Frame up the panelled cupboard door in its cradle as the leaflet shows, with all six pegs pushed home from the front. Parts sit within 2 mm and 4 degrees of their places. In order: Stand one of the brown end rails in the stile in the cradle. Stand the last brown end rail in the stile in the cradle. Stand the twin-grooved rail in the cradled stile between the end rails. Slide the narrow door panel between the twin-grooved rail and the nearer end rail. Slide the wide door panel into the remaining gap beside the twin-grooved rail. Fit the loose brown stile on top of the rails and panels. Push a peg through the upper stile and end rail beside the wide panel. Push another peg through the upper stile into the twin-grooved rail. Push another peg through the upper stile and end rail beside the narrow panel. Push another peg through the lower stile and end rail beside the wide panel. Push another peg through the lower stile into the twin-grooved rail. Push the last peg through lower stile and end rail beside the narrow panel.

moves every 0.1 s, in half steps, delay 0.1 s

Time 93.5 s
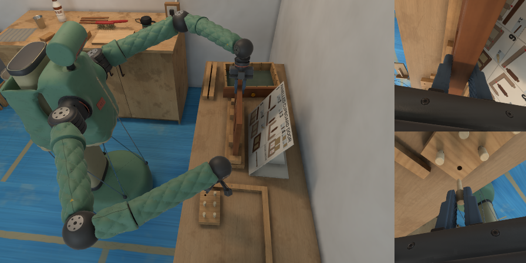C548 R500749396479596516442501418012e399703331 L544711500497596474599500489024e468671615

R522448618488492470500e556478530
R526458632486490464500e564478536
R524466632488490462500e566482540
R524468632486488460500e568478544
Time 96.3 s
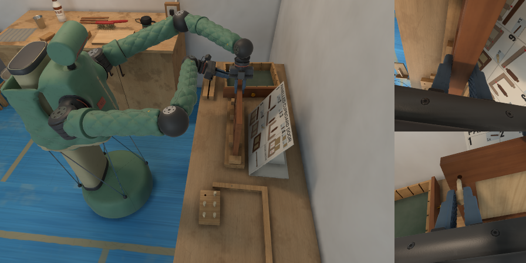C548 R534711536595531490489500401012e467673418 L544711500497596474599500489024e468670615

R500500498
R504500496
R506498498
R510498498
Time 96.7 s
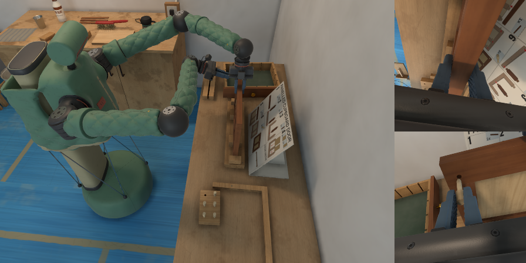C548 R534711535594532490489500401012e467674418 L544711500497596474599500489024e468670615

R512496498
R516496496
R518496496
R522498498
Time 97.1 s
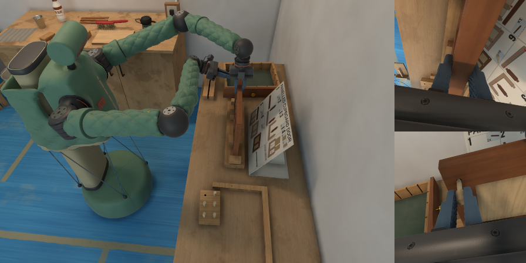C548 R538711535594532489489500401012e467674418 L544711500497596474599500489024e468670615

R524498498
R524496496
R520496496
R512496498
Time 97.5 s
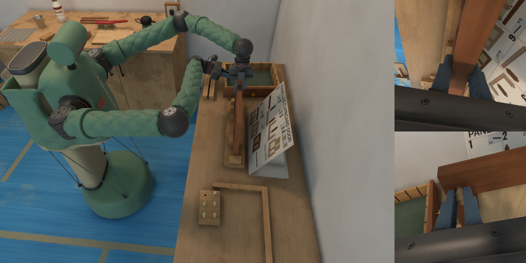C548 R543711534594532489489500401012e468675418 L544711500497596474599500489024e468670615

hold
hold
R500498500500500500516
hold
hold
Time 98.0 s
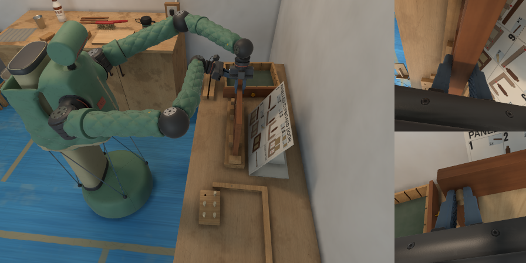C548 R544711535594532489489500401013e468675418 L544711500498596474599499489024e468670615

hold
hold
hold
R470496502e500498502
R442498498
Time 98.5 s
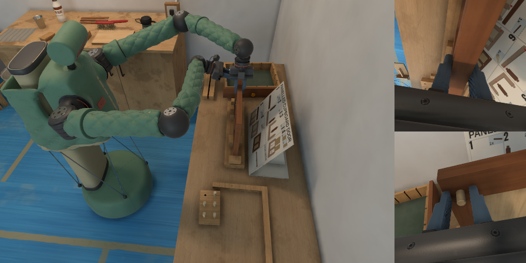C548 R544711535594532489489500401028e468675418 L544711500497596474599500489024e468670615

R436504468
R454514426
R468524390
R477528376
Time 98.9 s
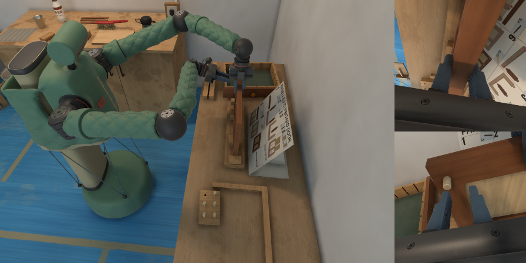C548 R533713528594531490489500401028e465674411 L544711500498596474599500489024e468670614

R484528370e454528384
R486528370500500502500e444522380
R484530370502500514500
R484534374502500530500
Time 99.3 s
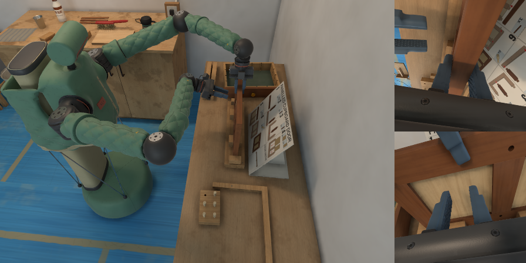C548 R530720499594533490489500401028e452679380 L544711500497596474599500489024e468671615

R484536372504502542500
R482538376504500548506
R480538376506500552500e422510412
R478536374506500556500
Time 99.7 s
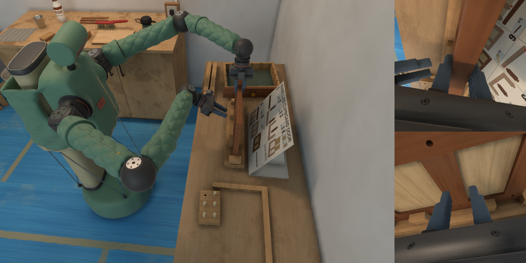C548 R526728473580559491490500401029e435681359 L544711500497596474599500489024e468671615

R476536372506500560500
R474538372506500562500
R472536374506500562500
R472534374506502564500e460518466
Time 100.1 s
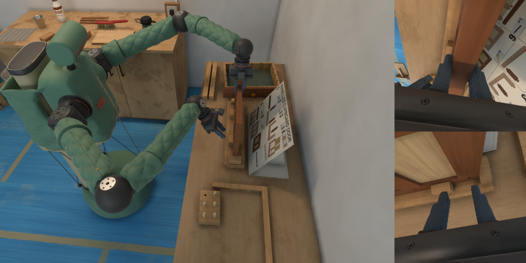C548 R522735450554584494490500401034e423683348 L544711500497596474599500489024e468671615

R472532374506502562500e474518478
R472530378506500560500e482518484
R472532376506500558500e492524490
R472532376504500556500e500522496
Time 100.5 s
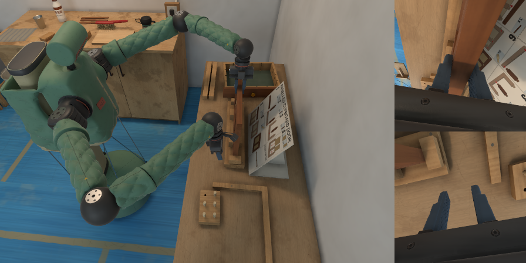C548 R516743420508600500490501401034e413688340 L544711500497596474599500489024e468671615

R476530388504500546500e502518498
R478530400502500538500
R482534416502500530500
R486534436500500524500
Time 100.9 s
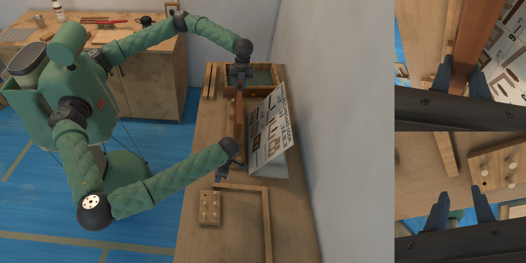C548 R512749400480598503489501401034e411691338 L544711500497596474599500489024e468671615

R492520468
R496508490
R498496502500500500500
hold
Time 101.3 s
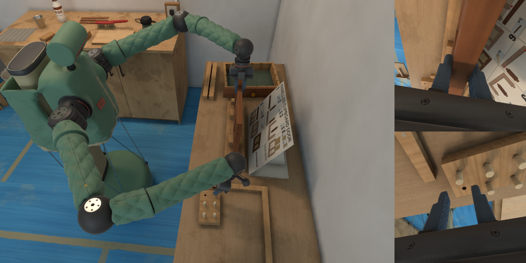C548 R510755391470595504489500401034e411693337 L544711500497596474599500489024e468671615

hold
R500522502498500500500
R500546502e518512510
R498554502
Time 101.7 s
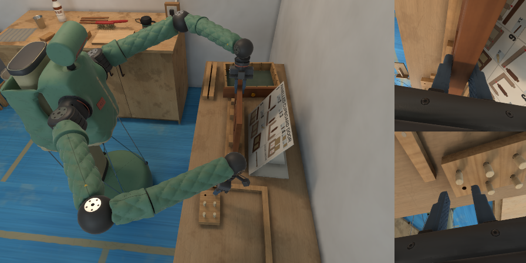C548 R511758391469595503489500401034e411695338 L544711500497596474599500489024e468671615

R498538502
R496520502
hold
R498496502
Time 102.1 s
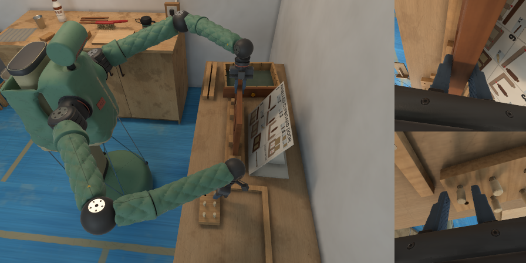C548 R510765391469595503489500401034e412696338 L544711500497596474599500489024e468671615

R500496502500500500466
hold
hold
hold
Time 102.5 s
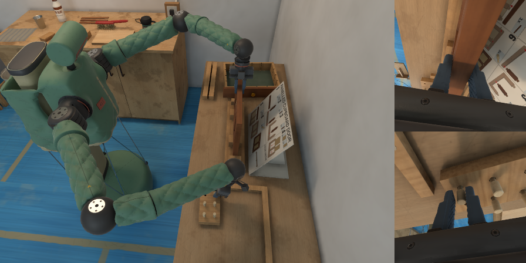C548 R511765391469595503489500401012e412696338 L544711500497596474599500489024e468671615

hold
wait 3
R496496500
hold
hold
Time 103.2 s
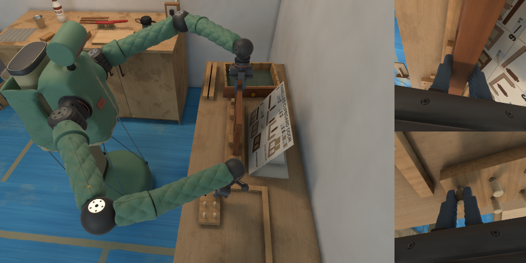C548 R510765391469595503489500401012e412696338 L544711500497596474599500489024e468671615

hold
R498484502
R498474502
R498462502
R498458502
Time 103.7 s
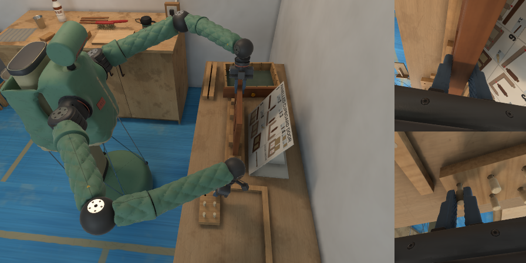C548 R510762391469595503489500401012e411695338 L544711500497596474599500489024e468671615

R498448502
R498442506498500498500e512480510
R502432528498500488500e506472508
R506424558496500474500
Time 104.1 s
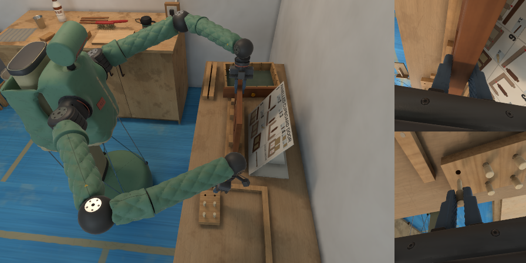C548 R510754391469595503489500401012e411693338 L544711500497596474599500489024e468671615

R510430588496500462500
R512438608496500452500
R514448620496500446500e510480510
R516452622494500442500e514480512
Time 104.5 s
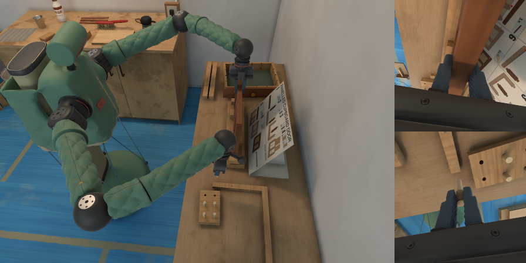C548 R513739410498600500489499401012e409686338 L544711500497596474599500489024e468671615

R516454624494498438500e520482516
R516454624494498434500e528488520
R516454624494500434500e538484528
R516452626494500434500
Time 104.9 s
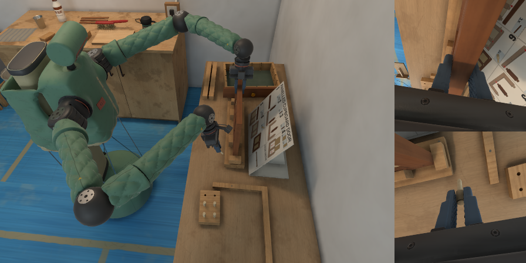C548 R516731431536593495489499401012e412683340 L544711500497596474599500489024e468671615

R514452624494500436500
R514450624494498436500
R516450622494498440500e580488568
R516452618494500446500e586488578
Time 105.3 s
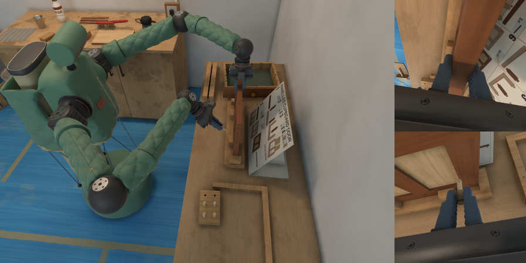C548 R520721460577564492489500401012e427679352 L544711500497596474599500489024e468671615

R518454606496500454500e582492582
R518462592496500462500e572496576
R526470570498500472500
R528478548498500480500
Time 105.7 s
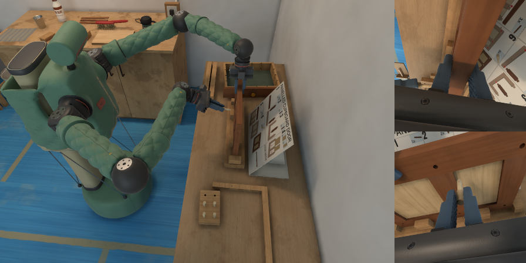C548 R524714478591540490489500401012e438676364 L544711500497596474599500489024e468671615

R520486526
hold
hold
hold
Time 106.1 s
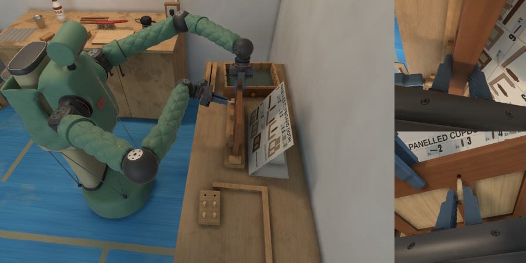C548 R528711485594532490489500401012e443676370 L544711500497596474599500489024e468671615

hold
hold
R498498500
hold
hold
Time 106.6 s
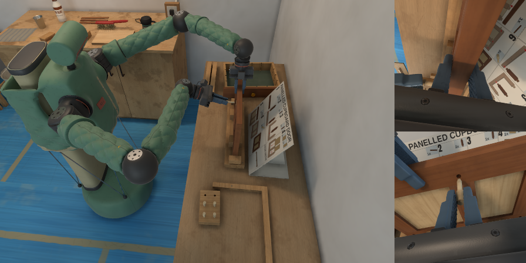C548 R528711484594532490489500401012e443676370 L544711500497596474599500489024e468671615

hold
R504498502
R510498502
R514498502
R514498500
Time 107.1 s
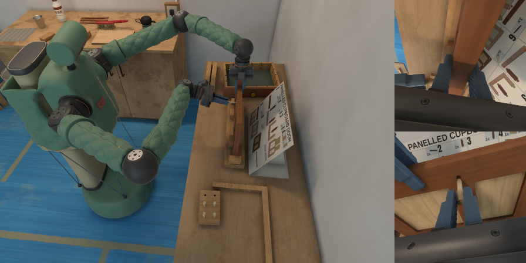C548 R530711484594532490489500401012e444676370 L544711500497596474599500489024e468671615

R516498500
R518498500
R522498500
R524496498
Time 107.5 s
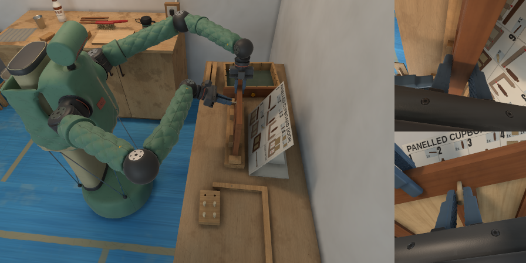C548 R534711484594532490489500401012e444677371 L544711500497596474599500489024e468671615

R524496498
R520496500
R512496500
hold
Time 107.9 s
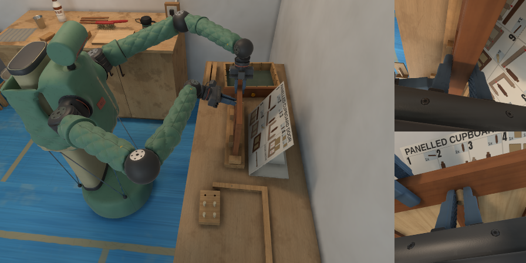C548 R538711483594532490489500401012e445677371 L544711500498596473599500490024e468671615

hold
R500498502500500498516
hold
hold
hold
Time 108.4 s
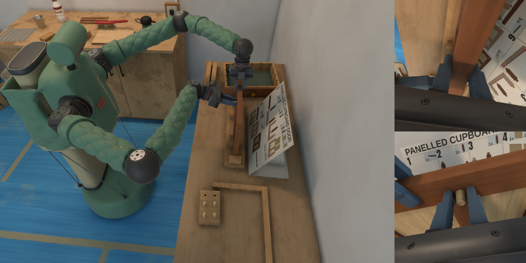C548 R538711483594532490489500401028e445678371 L544711500498596473599500490024e468671615

hold
hold
R468496504
R440498502500500502500e492496490
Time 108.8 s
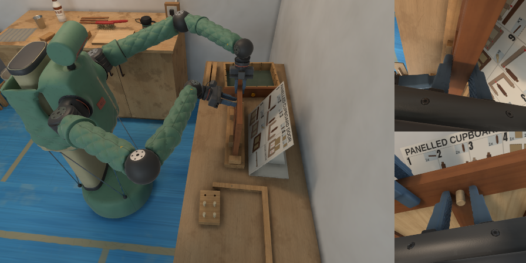C548 R538711483594531490489500401028e445678371 L544711500498596473599500490024e468671615

R438510468500500512500
R452526426502500524500
R466542388504500538500
R473548374506500546500
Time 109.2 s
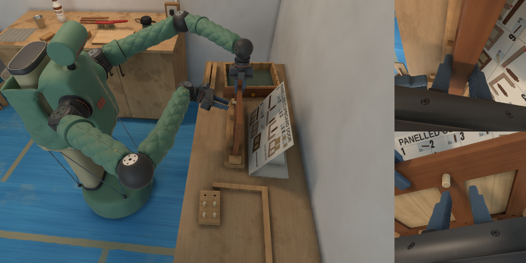C548 R528714477592539490489500401028e438677363 L544711500497596474599500489024e468671615

R478550370506500552500e416516422
R478550370506500558506
R476548374506500560500
R476548372506500562500
